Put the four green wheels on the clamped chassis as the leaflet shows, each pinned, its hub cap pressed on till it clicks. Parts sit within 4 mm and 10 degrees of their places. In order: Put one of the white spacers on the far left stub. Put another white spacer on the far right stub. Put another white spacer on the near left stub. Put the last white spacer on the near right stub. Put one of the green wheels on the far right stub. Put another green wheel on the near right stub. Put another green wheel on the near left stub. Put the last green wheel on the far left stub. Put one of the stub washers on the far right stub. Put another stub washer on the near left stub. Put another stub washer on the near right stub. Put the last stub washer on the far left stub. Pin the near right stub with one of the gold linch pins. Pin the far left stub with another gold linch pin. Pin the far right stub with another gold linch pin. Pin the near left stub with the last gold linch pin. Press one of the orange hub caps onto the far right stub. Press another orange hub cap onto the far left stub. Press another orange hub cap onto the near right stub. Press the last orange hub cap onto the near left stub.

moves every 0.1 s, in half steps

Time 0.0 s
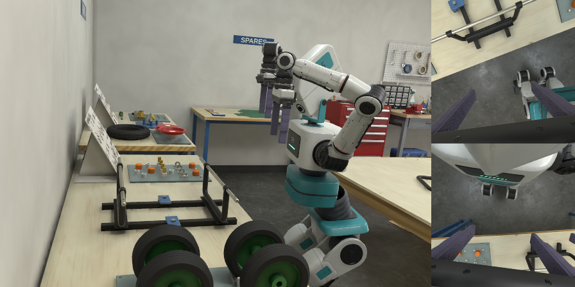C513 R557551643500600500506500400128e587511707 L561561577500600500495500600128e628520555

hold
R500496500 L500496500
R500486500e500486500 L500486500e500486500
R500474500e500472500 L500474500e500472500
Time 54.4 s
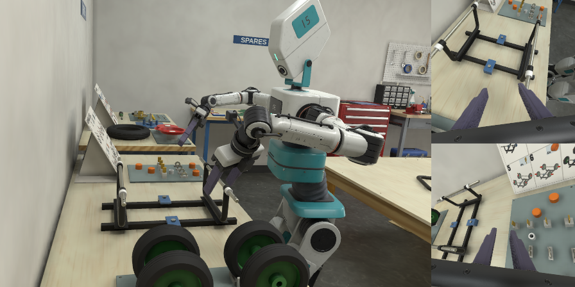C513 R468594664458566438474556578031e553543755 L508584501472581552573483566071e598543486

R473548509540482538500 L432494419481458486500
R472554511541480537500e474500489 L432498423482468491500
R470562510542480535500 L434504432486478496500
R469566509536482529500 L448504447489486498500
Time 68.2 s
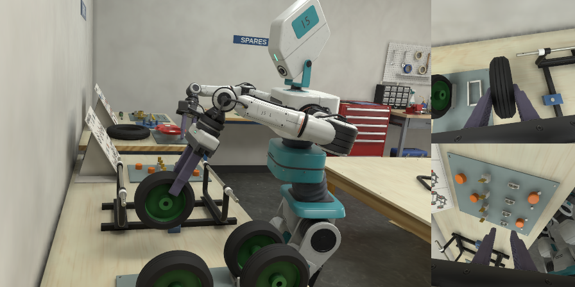C513 R474593686496582443592525530034e547537752 L478580485455589490473497596044e581538486

L478456597502502508500
L478460597501502510500
L477460596503502511500
L476460598502500513500
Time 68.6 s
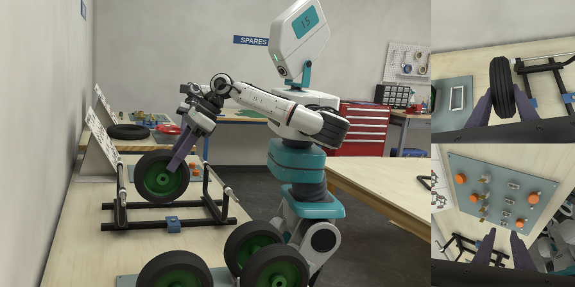C513 R474593686496582443592525530034e547538752 L473571506449586492474494597044e575535487

L475462599499500513500
L473462598497500512500
L474464597497500512500e450470521
L473466598498502515500e449468525
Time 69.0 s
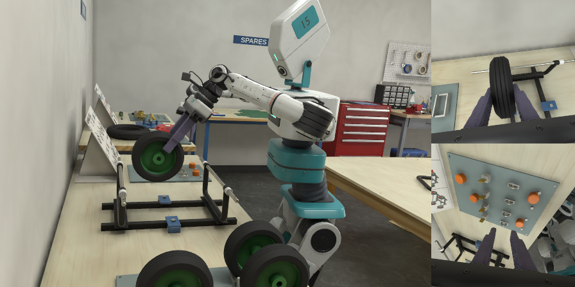C513 R474593686496582443592525530034e547538752 L468565525443581490474494596044e565529491

L471466597497502517500e446468530
L469470596495500516500e436468540
L468472598494498513500e430466549
L468476598494500513500e430468558
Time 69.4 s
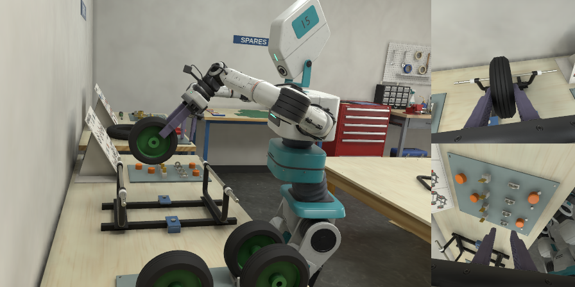C513 R474593686496582443592525530034e547537752 L461558549434574486474495596044e551522500

L467478597494500513500e434468563
L466482599495500511500e434472570
L464486598495500511500e436476578
L461494598495500511500e441482581
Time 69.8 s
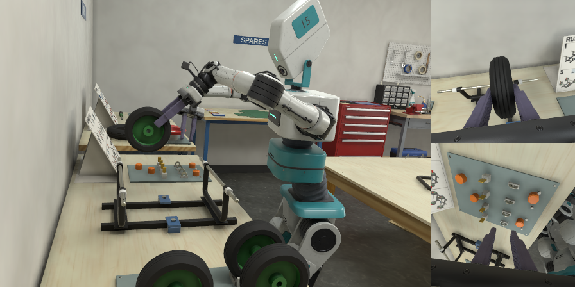C513 R474593686496582443592525530034e547537752 L453554571428568482473497596044e536515516

L461498595497500510500e445488586
L459506594498500508500e450496589
L455514592498500508500e455504590
L453524588498502508500e459512590
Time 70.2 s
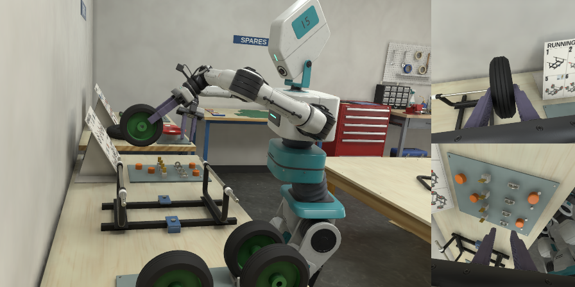C513 R474593686496582443592525530034e547538752 L443556592425563480473498596044e524514537

L450536582496502507500e465520589
L449546572
L449556565499500506500
L449568553499500506500
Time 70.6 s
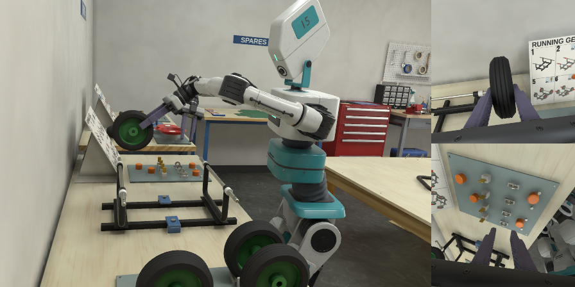C513 R474593686496582443592525530034e547538752 L432566609423560479473499596044e517521556

L449578541
L451582526498500503500e489552552
L459580513497500505500e493546542
L470566503
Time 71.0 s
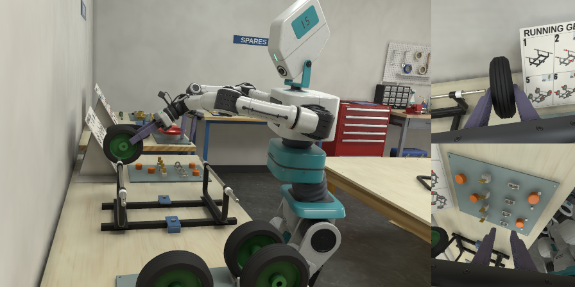C513 R474593686496582443592525530034e547538752 L423582616422559478472499596044e514533568

L480548495
L490528482
L501510475
L506500478
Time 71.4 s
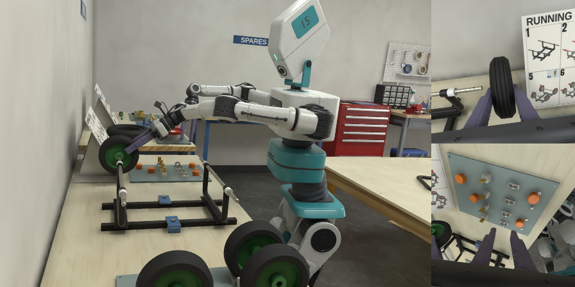C513 R474593686496582443592525530034e547538752 L419592614422558478473499596044e514537567

L503496488499500502500
hold
hold
L504496486
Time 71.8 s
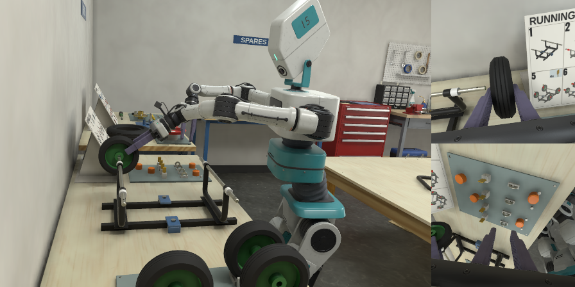C513 R474593686496582443592525529034e547538752 L420592612421558478473500596044e514537566

L507496474
L505494468
L507496474
L505496480
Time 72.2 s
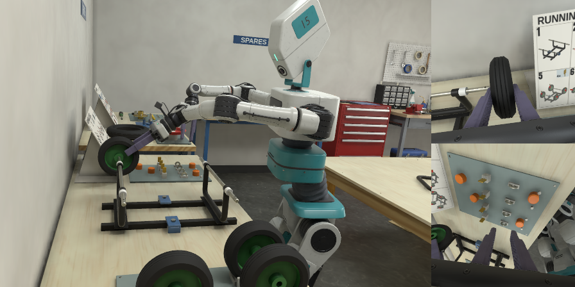C513 R474593686496582443592525530034e547538752 L421591606421558478473499596044e514536559

L507498481
L510498469e503488472
L512498458
L513496447
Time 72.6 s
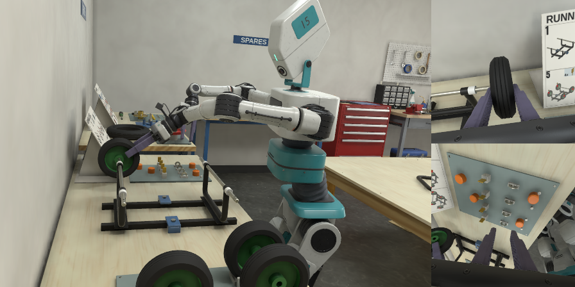C513 R474593686496582443592525530034e547538752 L423591600421558478473499596044e515534553

L514498446
L513496456
L509496470
L505498480
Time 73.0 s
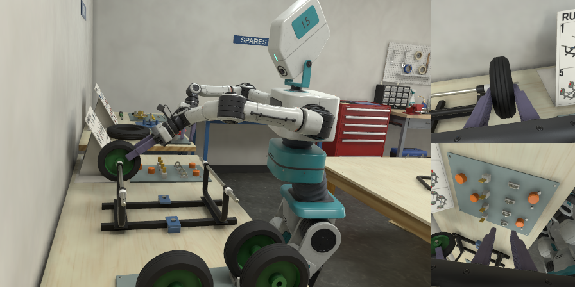C513 R474593686496582443592525530034e547538752 L425591590421558478473499596044e517533543

L505498484
L505496489e502494492
Le501494498
hold
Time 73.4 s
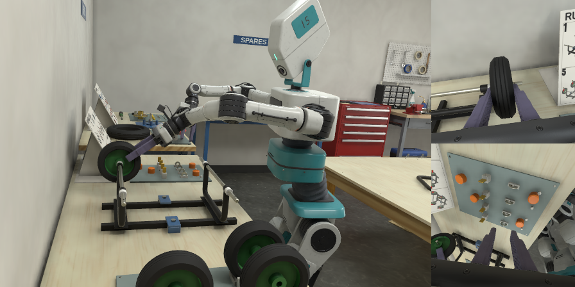C513 R474593686496582443592525529034e547537752 L426591589421558479474499596044e517533541

hold
L500498496499498502526
hold
hold
hold
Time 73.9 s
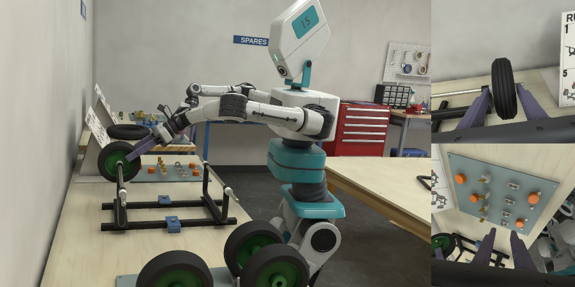C513 R474593686496582443592525530034e547538752 L426591588421557479473499596061e518533540

hold
hold
L502500501
L514492504
